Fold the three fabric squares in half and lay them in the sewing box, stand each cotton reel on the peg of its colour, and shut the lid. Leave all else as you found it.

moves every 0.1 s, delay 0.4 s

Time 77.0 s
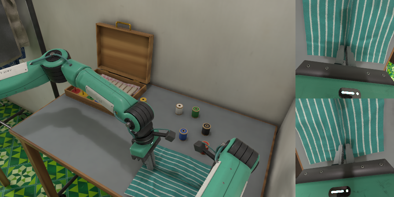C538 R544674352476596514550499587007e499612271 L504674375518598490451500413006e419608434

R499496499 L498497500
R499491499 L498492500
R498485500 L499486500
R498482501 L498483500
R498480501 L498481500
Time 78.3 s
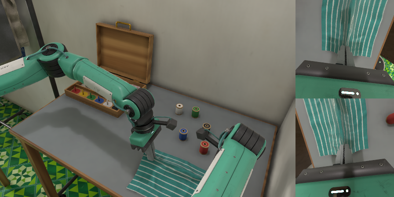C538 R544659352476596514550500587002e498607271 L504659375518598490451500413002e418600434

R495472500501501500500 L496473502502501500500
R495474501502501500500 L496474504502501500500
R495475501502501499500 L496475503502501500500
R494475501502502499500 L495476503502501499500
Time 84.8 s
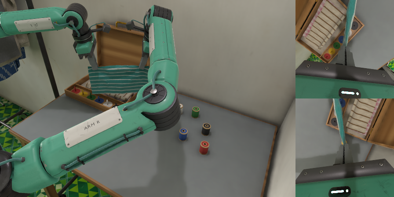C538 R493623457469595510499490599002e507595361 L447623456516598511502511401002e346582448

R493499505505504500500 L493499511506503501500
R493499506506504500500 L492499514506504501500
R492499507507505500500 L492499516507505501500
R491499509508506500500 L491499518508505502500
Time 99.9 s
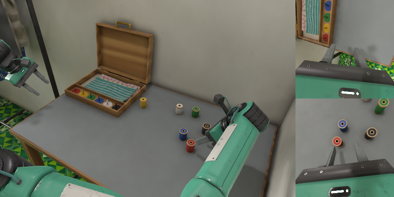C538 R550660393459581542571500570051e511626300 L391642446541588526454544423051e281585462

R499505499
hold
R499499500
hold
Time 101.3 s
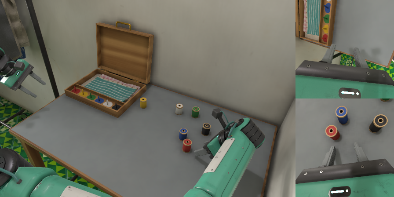C538 R548669390460581543574500567051e509628294 L390642444544586527455547424051e280585462

R490498498500505500500
R491498501500505500500
R491498505
R492499508
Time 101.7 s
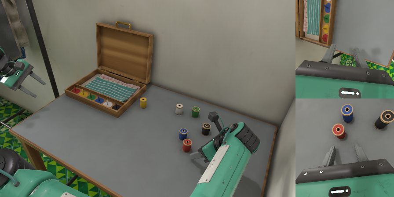C538 R544669387463581546578500562051e506630287 L390642444544586527455547424051e280585462

R492499510
R492499510
R492498510
R492498509
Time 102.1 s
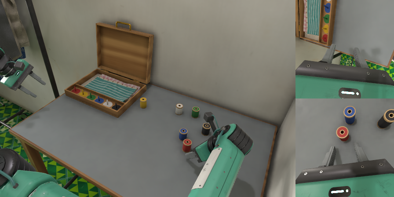C538 R541669388466581548581500558051e505630286 L390642444544586527455547424051e280585462

R493498508
R494498506
R495499505
R496499504
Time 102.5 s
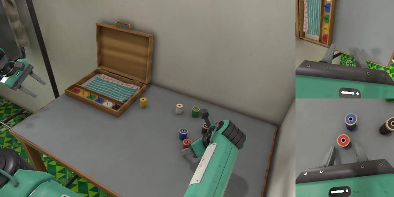C538 R538669393465581548581500558051e506629288 L390642444544586527455547424051e280585462

R497499503
hold
R498498499
hold
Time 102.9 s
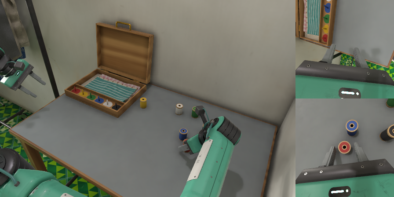C538 R536669395466581548581500558051e507629289 L390642444544586527455547424051e280585462

R499499499500500499496
R499499500
R499499500500500500496
hold
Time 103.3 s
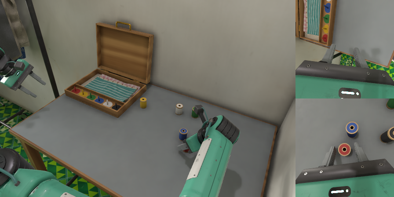C538 R535669396465581548581500558051e507629289 L390642444544586527455547424051e280585462

R499499499500500500496
hold
R499498499500500500496
hold
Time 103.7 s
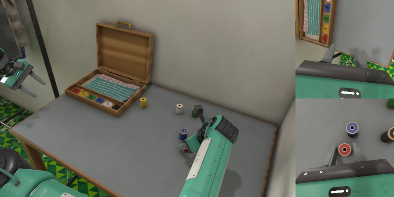C538 R535669396466581548581500558043e507629289 L390642444544586527455547424051e280585462

R499498500500500500496
hold
R498499499500500500496
R498499499
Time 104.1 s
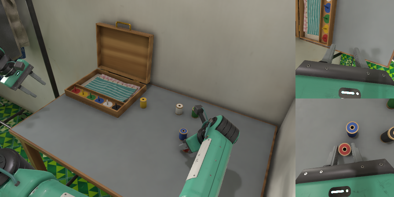C538 R535669396466581548581500558035e507629289 L390642444544586527455547424051e280585462

R499499499500500500496
hold
hold
hold
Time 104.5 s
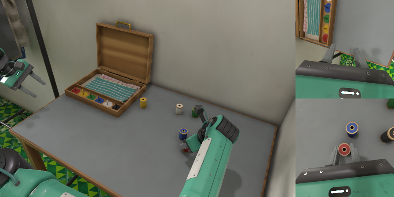C538 R535669396466581548581500558029e507629289 L390642444544586527455547424051e280585462

R499496500
R499494500
R499490500
R499488499
R499485499
R498483500
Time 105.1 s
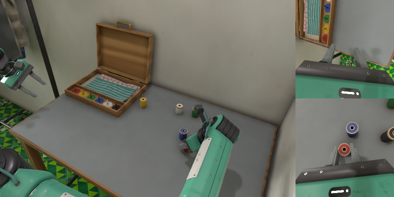C538 R535668396465581548581500558029e507629289 L390642444544586527455547424051e280585462

R497481501
R496479502
R492477504500499500500
R488477507
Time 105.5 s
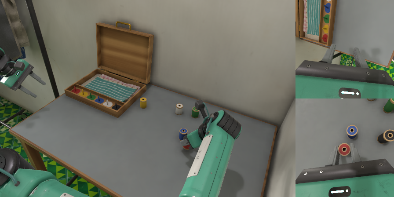C538 R535663396466581548581500558029e507628289 L390642444544586527455547424051e280585462

R485482509500498500500
R483489510500498500500
R481493511500497500500
R480495513501497500500
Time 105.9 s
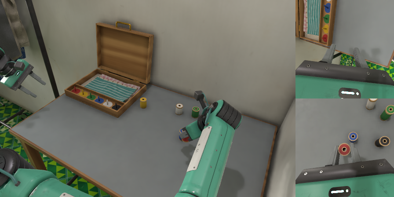C538 R532653398465581547581500559029e508628291 L390642444544586527455547424051e280585462

R478496514501497500500
R475497516500497500500
R472497518500497500500
R470496520500497500500
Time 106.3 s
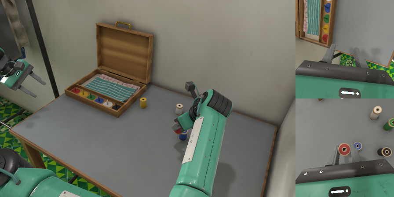C538 R525650403463581546578500562029e509627294 L390642444544586527455547424051e280585462

R468496521500497500500
R467497521500496500500
R466497522501496500500
R464497524501497500500
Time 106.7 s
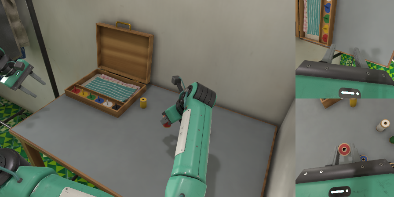C538 R513649411461581544576500565029e511625299 L390642444544586527455547424051e280585462

R463498524500497500500
R463498524500496500500e505490526 Le501500500
R463498525501496500500
R463497525501496500500
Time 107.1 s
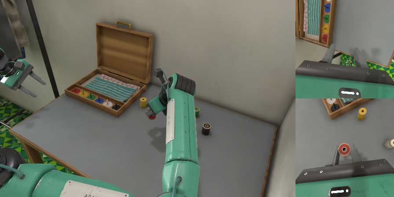C538 R499649421459581542572500569029e513624307 L390642444544586527455547424051e280585462

R463499523500497500500
R464498523500497500500
R465499523500497500500
R467499522500497500500
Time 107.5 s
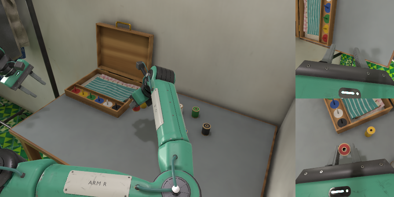C538 R483649432457581540568500573029e515620318 L390642444544586527455547424051e280585462

R467499522501497500500e499491531
R467500521501497500500e497488532
R467500521500497500500e496491534
R468501521500497500500e495493534
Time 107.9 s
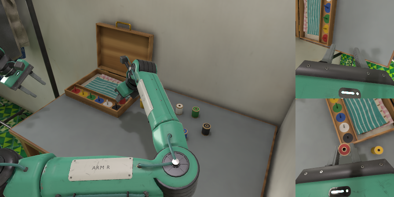C538 R468649442455581537564501577029e516617332 L390642444544586527455547424051e280585462

R469501520501497500500e494495533
R470501520501498500500
R471502519500498500500
R472502518500497500500
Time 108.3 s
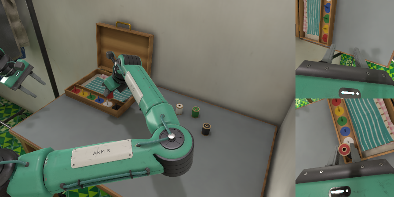C538 R455650452453581535561501579029e514613345 L390642444544586527455547424051e280585462

R472502517
R473502517501498500500
R475502516501498500500
R476502515500498500500e489496526
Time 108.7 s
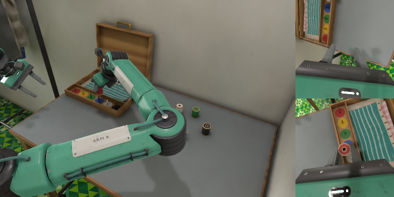C538 R442651460452581533557500582029e511611359 L390642444544586527455547424051e280585462

R478501514500498500500e488494525
R479501513501498500500
R481502512500498500500
R483502511
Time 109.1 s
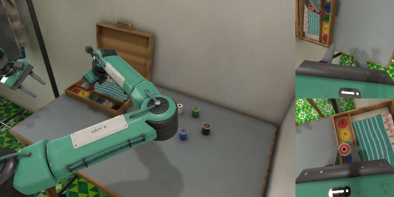C538 R431652467451581532555500584029e507610370 L390642444544586527455547424051e280585461

R485501510500499500500
R486501508501499500500
R488501507501499500500
R490501505
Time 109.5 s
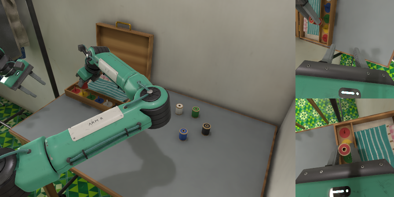C538 R423653473450581530553501585029e503609379 L390642444544586527455547424051e280585462

R492500504500499500500
R494500502
R497499501
hold
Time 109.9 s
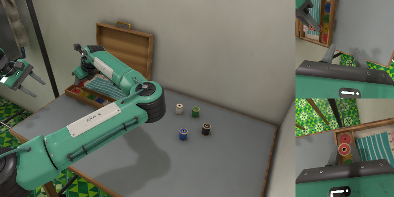C538 R418654477449581530552500586029e500609383 L390642444544586527455547424051e280585462

hold
hold
hold
R497499501
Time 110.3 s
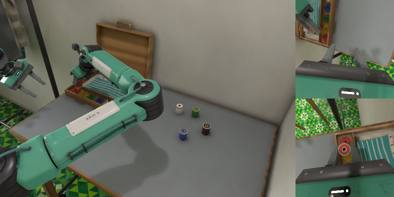C538 R417654478449581530551500586029e499609385 L390642444544586527455547424051e280585462

R493500503
R490501504
R488501505
R488502506
R489504505
R491504504
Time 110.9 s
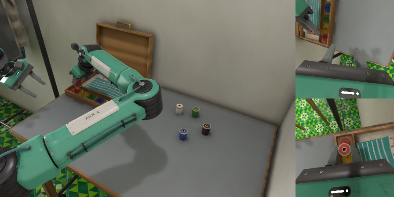C538 R414655479449581530551500586029e498609387 L390642444544586527455547424051e280585462

R494503503
R497502501
hold
hold
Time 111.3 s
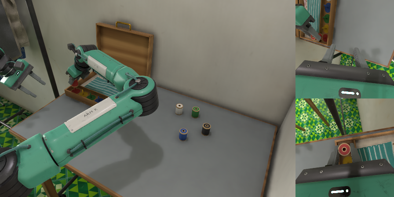C538 R410657482449581530551500586029e495609391 L390642444544586527455547424051e280585462

hold
R499499499
hold
R499501499
R499503499
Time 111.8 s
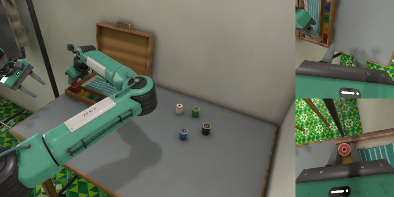C538 R409657482449581530551500586029e494610391 L390642444544586527455547424051e280585462

R500505499
R500507499
R500508499e499500501
R499508499e498502503
R499507499e499503502 L499499499
R500508499e498505504
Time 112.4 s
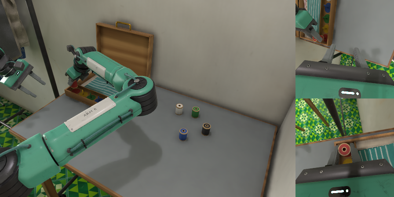C538 R409659482449581530551500586029e495611392 L390642444544586527455547424051e280585462

R500506500
R500504499
R499502499
hold
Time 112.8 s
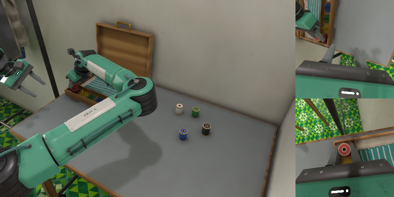C538 R409663482449581530551500586029e494611392 L390642444544586527455547424051e280585461

hold
hold
R500499499500500499510
hold
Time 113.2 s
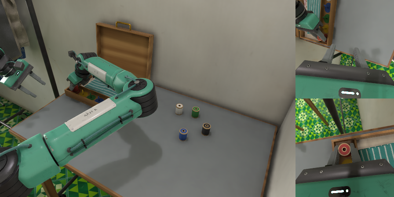C538 R409665482449581530551500586029e494612392 L390642444544586527455547424051e280585462

R499499499500500500500
hold
hold
hold
R500496499
